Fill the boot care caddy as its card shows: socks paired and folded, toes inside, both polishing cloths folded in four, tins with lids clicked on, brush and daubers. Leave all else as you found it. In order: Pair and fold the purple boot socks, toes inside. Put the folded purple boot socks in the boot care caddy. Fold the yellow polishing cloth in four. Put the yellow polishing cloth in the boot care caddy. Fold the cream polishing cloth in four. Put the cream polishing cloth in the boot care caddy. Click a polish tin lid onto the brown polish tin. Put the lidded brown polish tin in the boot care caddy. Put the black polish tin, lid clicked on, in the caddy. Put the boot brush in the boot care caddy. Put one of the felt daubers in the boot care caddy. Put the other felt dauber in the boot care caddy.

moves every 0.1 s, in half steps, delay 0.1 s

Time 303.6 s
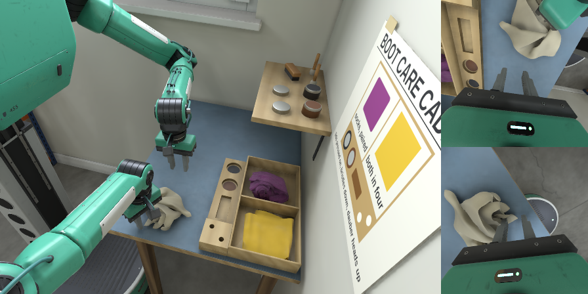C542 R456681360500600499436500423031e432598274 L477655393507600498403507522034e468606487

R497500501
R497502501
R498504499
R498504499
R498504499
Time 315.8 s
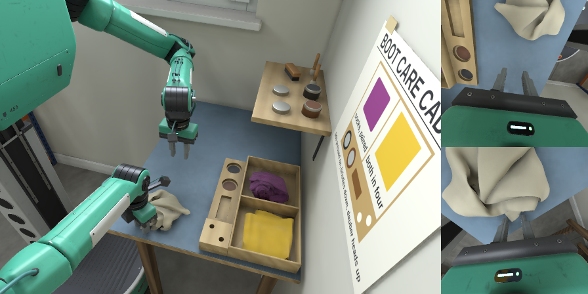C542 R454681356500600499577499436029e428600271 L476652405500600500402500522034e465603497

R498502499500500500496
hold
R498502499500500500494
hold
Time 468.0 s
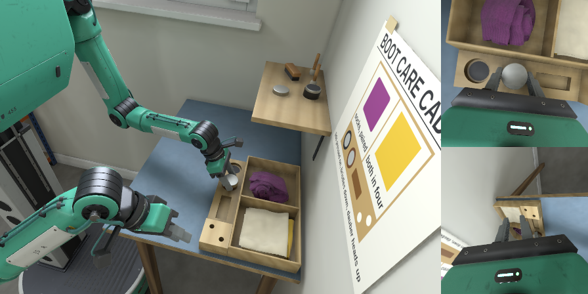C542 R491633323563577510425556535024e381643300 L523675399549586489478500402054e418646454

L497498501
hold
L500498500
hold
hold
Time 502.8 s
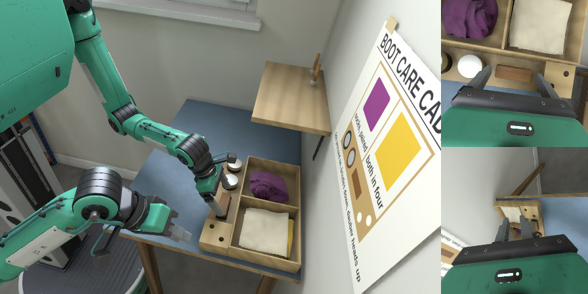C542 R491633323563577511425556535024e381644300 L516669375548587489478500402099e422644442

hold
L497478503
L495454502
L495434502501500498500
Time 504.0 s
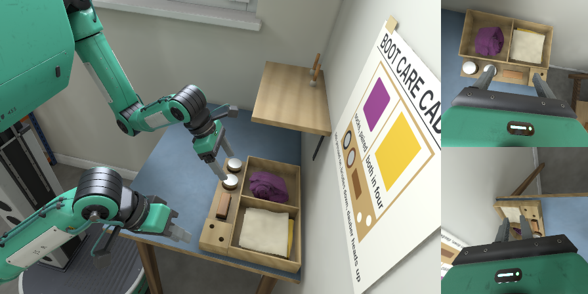C542 R491633323563577511425556535024e381644300 L515630378553584488478500402079e432640437

L512412519499500491494
L518412526499500491500
L522416532499500491493
L525424535497500490500
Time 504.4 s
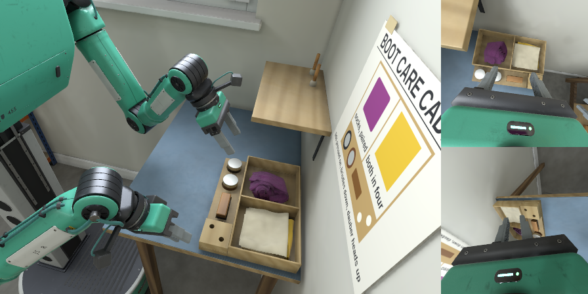C542 R491633323563577511425556535024e381644300 L518614382558581487478501402073e441635436

L528434538497500490494
L529446543499498491500
L532456546499496491493
L536460552497494490500
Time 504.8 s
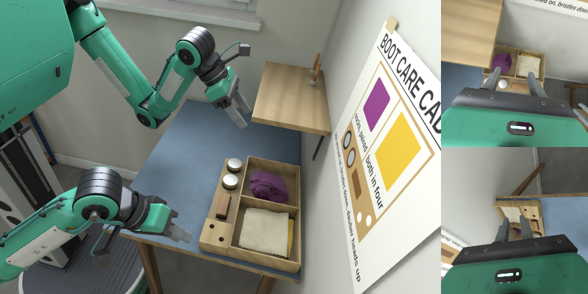C542 R491633323563577511425556535024e381644300 L525598391564576487479501402053e450631438

L540464560498494493494
L544466565498496493500
L546470571499496491493
L547474573499496491500
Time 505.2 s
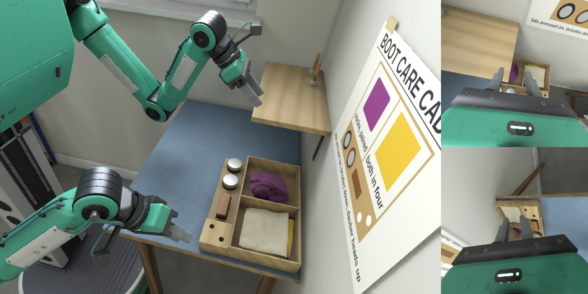C542 R491633323563577511425556535024e381644300 L535590404569572488482500402040e455627443

L551474575499494491500
L554478573499494491500
L552482573499494491500
L551486570499496491500
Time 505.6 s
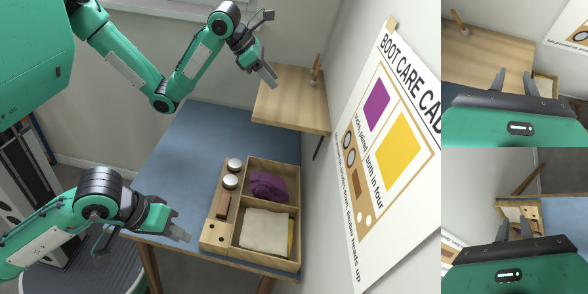C542 R491633323563577510425556535024e381644300 L547586421573567490486501401040e459624452

L551492568499496491500
L551496564498496493500
L552496562498494495500
L554498561500494494500
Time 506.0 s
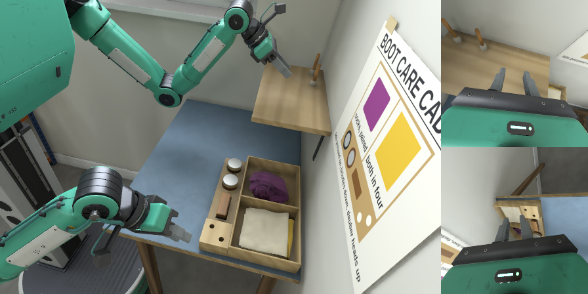C542 R491633323563577510425556535024e381644300 L559585435577563492489500401040e461622460

L555500559500496494500
L555500559500496494500
L557500560500496494500
L558502558500496496500
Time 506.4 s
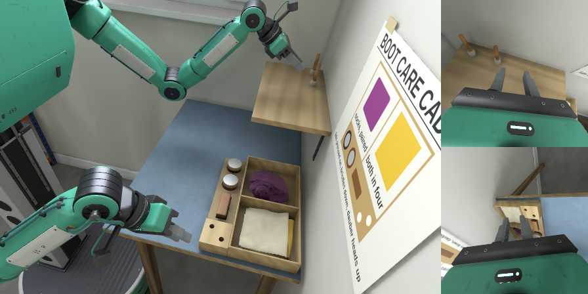C542 R491633323563577510425556535024e381644300 L572585449580560495493501400040e464619465

L556504555500496496500
L544504542500496496500
L528504528500498496500
L512500513
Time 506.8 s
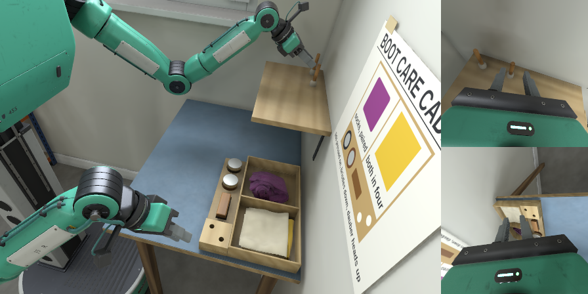C542 R491633323563577510425556535024e381644300 L583586460581558496495500400040e467614469

hold
hold
hold
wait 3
L497498497
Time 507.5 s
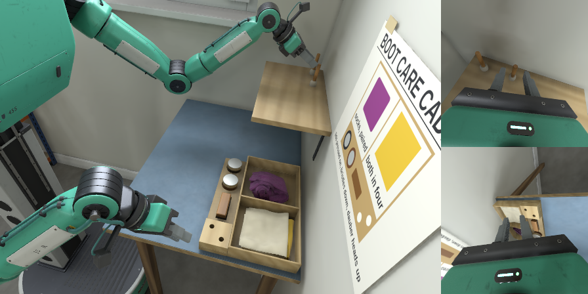C542 R491633323563577510425556535024e381644300 L585587461582557496496500400040e467614470

hold
hold
hold
L503502499500500500496
L509506499500500500492
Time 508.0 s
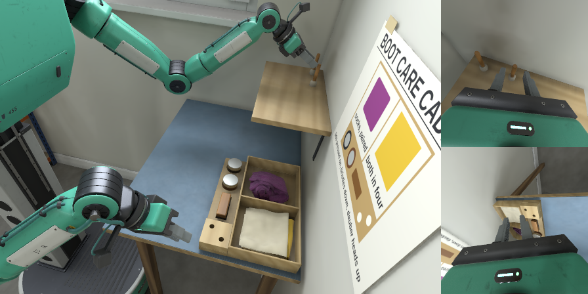C542 R491633323563577510425556535024e381644300 L585587460582557496496500400040e467614470

L515510499
L520512499500500500496
L520514499
L518514498
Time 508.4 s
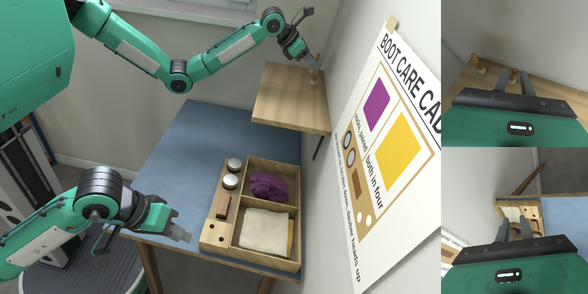C542 R491633323563577510425556535024e381644300 L588589460582558496496500400028e468613469

L513510499
L509504499
L503500499
L498498499501500498497
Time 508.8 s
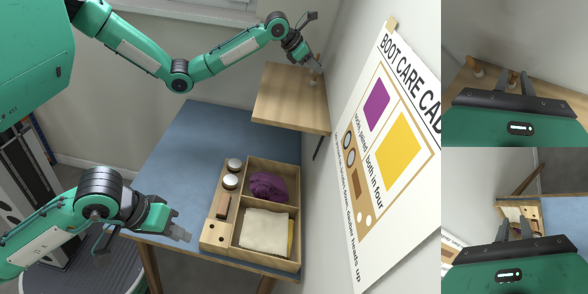C542 R491633323563577510425556535024e381644300 L592592460582558496495500400028e470612468

hold
L497498501
hold
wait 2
L496496499500500500475
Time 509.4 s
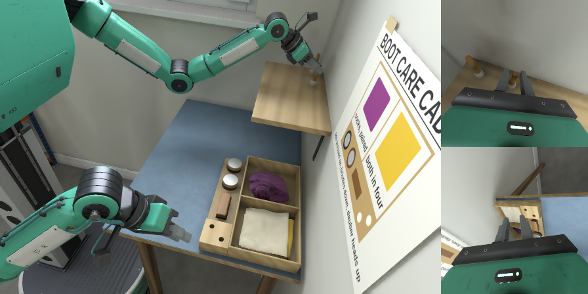C542 R491633323563577510425556535024e381644300 L592592460582557497495500400025e469612468

hold
hold
hold
hold
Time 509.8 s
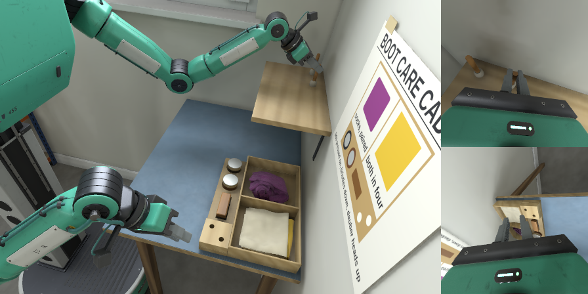C542 R491633323563577510425556535024e381644300 L592592460582557497495500400010e469612468

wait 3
R496494505503500499500 L489478500
R497488509507500498500 L481462499497500501500
R496484516509498499500 L469468493491500507500
R496482518511498500503 L459484483482502513500
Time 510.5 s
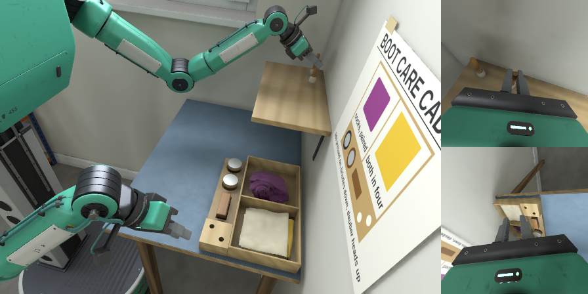C542 R491631325563576513425556536024e381644301 L590588460581558496496499400010e470611468

R495482519511498498500 L455490472475504514500
R495482519511498498500 L451492467475502516500
R495482519511498498500 L445494458475502516500
R495480519511498498500 L443494451475504514500
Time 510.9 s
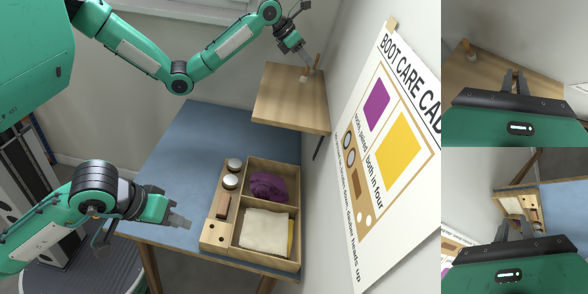C542 R490628329564574521425553540027e382644303 L580586454574565483495480402010e470612466

R496480518511498498500 L443494447475504516500
R497482518511498498503 L442496444477502517500
R497482520511498498500 L442496442477502517500
R495480519511498498504 L444496445475504516500
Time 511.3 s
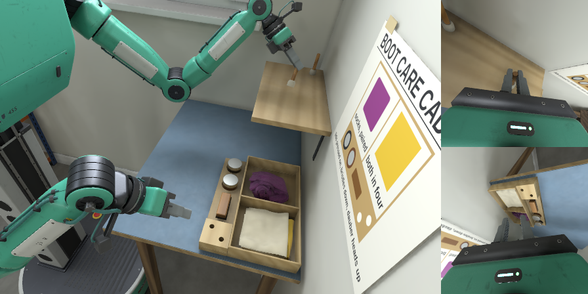C542 R490624333564572527425551543027e383645305 L569585444567568471496464407010e468615459

R495480519511498498500e508502520 L447498448475504516500
R495480519511498498500 L450498451475504516500
R495482519511498498500 L452498457478504519500
R495482519511498498500 L453500461483504523500
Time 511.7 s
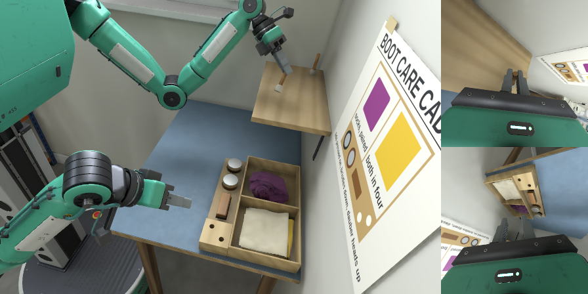C542 R489620337565568534425548546031e384645309 L558585432558569456499447415010e466618450

R495480519511498498500 L453500461485504524500e501498481
R497480520511498500504 L454500462483504523500e500500496
R497480520511498500500 L456500462483504523500e499502504
R495480519511498498500 L458502465483504523500e498504506
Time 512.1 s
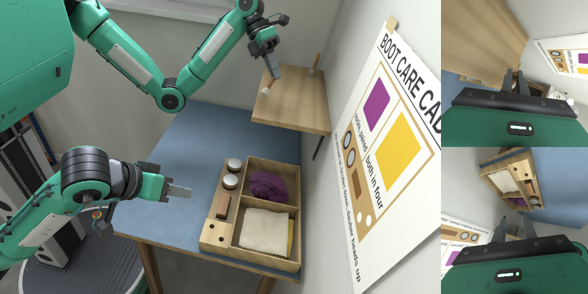C542 R488616342565564542425544549035e385646312 L546586423542571444509435424010e465619446

R495480519511498498500 L459504468483504523500e497504509
R496480518511500498500 L458504465482504525500e496506518
R496480518511500498500 L459502466483504523500e495506519
R495480519511498498503 L461502468483504523500e493508514
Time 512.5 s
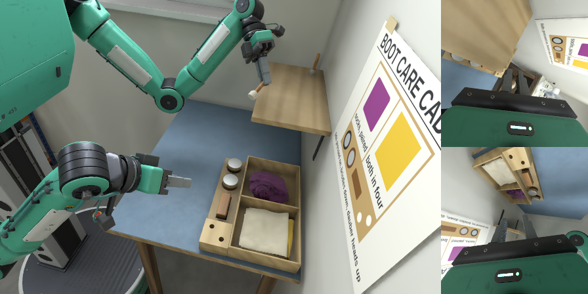C542 R488612346565559548425541552035e386646316 L538587415527570434520429433010e464620448

R495480519511498498500 L459502466483506523500e491508507
R495480519511498498500 L459504466483506523500e489510500
R495480519511498498500 L461504466483504523500e486512497
R496480518511498498500 L461504466483504523500e485512499
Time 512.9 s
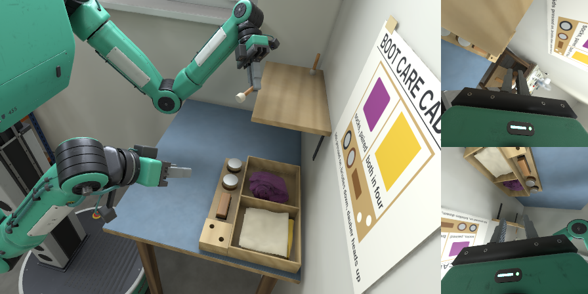C542 R487608350565554553425537554038e387646320 L530588408514565425529425440010e461622450

R495480519511498498500 L461504468483504523500e484514503
R495480519511498498504 L461504468483504523500e483516506
R495480519511498498500 L461504468485504524500e482516508
R495480519511498498500 L461504468485504524500e480516508
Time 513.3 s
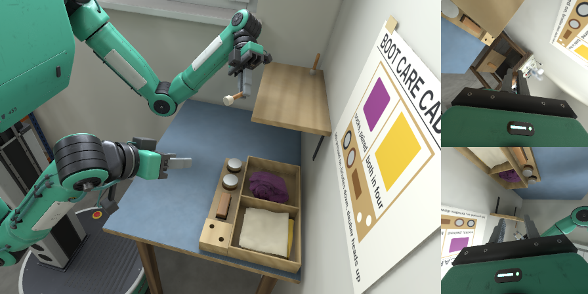C542 R486603355565548559424533556042e388646324 L521590400500555416543425450010e458626450

R495480519511498498500 L461506468483502523500e476518508
R496478518511498498500 L461508468483502523500e472520511
R496478518511498498500 L462510469485502524500e472520513
R495480519511498498503 L464512470484502526500e470520512
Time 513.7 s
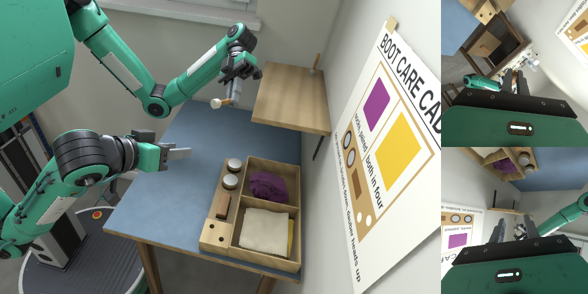C542 R486600359565543563424530558042e388646328 L514591394490545411554428458010e452630452

R495480519511498498500 L464514470484500526500e467520513
R496480518511498498500 L462516469485500524500e465522513
R496480518511498498500 L462518471485502524500e461524496
R494480517511498498500 L464520472485502524500
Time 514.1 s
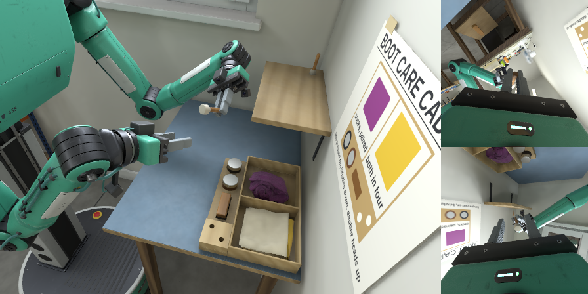C542 R485595363564535568423525559045e389646332 L505595386481529406569436466010e445635455

R494480517511498498500 L464520470485500524500
R496480518511498498503 L464520470485502524500
R495484513509500499500 L472516477487502519500
R497488509506500500500 L482510485491500512500
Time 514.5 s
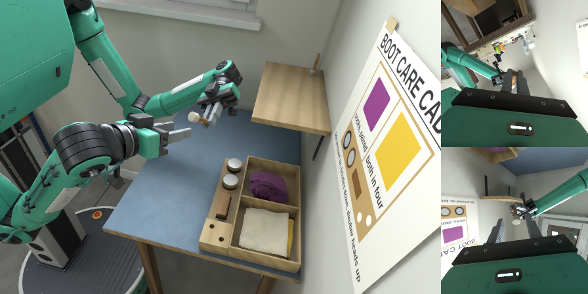C542 R484591367563529572423521560048e389646336 L499599381476515404579445472010e434640450

L490504492
L496500499499500502500
hold
hold
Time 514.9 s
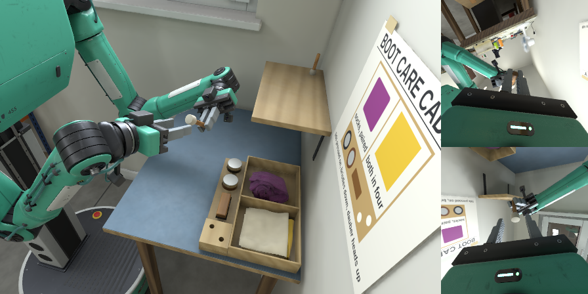C542 R484590368563527572423519560048e389646338 L497601379475510404582449474010e431642448

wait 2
R504500508
R509500516500500500495e507496515
R513502522e510496519
R519502524e511496511
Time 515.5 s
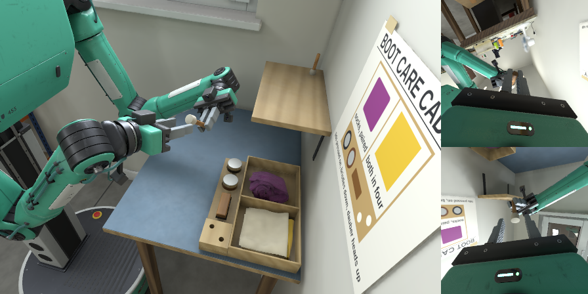C542 R485590369563527572423520560045e390645339 L497601379475510404582449474010e431641448

R521502525e514498490
R519504524501500498495e514500475
R513502518e511500483
R508500512e508496496 L496498499
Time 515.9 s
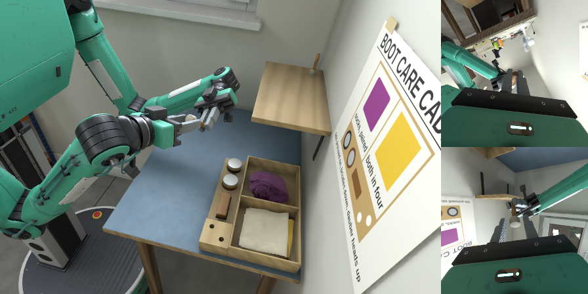C542 R490591376563527573423520560038e392645338 L497601379475510404582449474010e431642448

R502498507500500500500
R499498504
hold
hold
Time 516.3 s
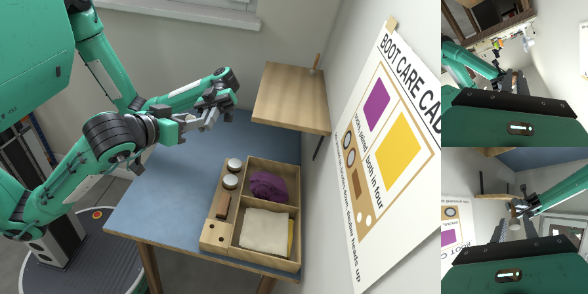C542 R492591377563527573423520560038e393645338 L497601379475510404582449474010e431642448

hold
hold
R496498499500500500462
hold
hold
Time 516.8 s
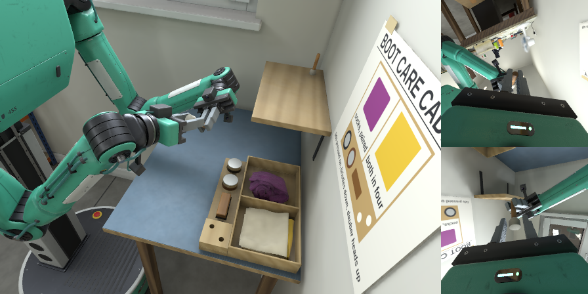C542 R492591377563527573423520560036e393645338 L497601379475510404582449474010e431642448

hold
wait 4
L498498499500500500524
hold
hold
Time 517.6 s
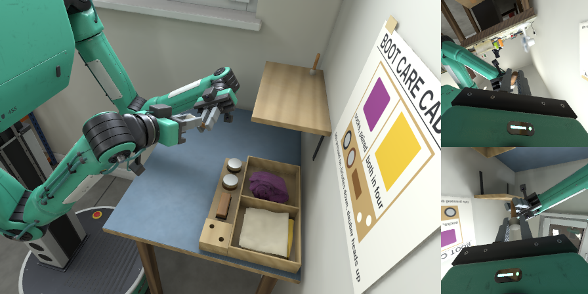C542 R492591377563527573423520560023e393645338 L497601379475510404582449474014e431642448

hold
L497498501500500500504
L498498506
L501498515
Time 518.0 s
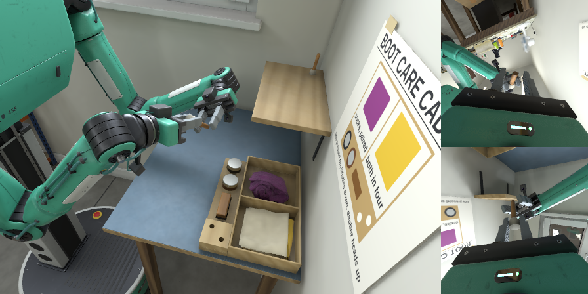C542 R492591377563527573423520560023e393645338 L497601379475510404582449474038e431642448

L504496525
L506494534
L509492540
L507494533
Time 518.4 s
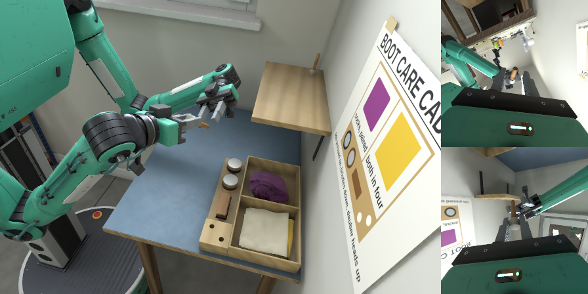C542 R492591377563527573423520560023e393645338 L498600385475510404582449474038e432641451

L501496515
hold
hold
hold
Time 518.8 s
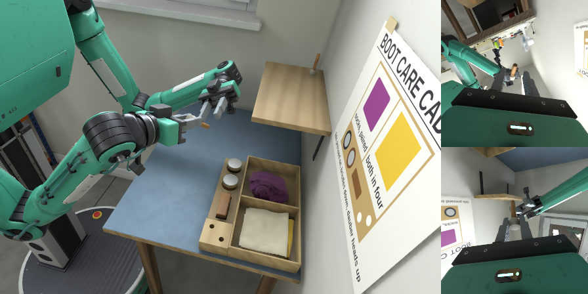C542 R492591377563527573423520560023e393645338 L499600389475510404582449474038e433641453

R501508496499504504500 L506492507505500493500
R505518491495508509500 L516484514508500484500e534484530
R511524487493510512500 L526476522512498479500e547474552
R514530484494512517500 L530472528515498476500e550470550
